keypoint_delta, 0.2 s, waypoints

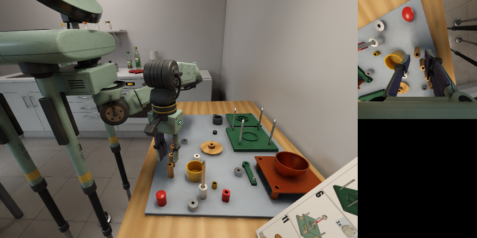R -45 323 402, 0 100 0, -90 0 44, 34. Base. Camera 429, -2 45 89, 100 4 0

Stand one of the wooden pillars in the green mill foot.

R500503500502500500502500500 B500500500
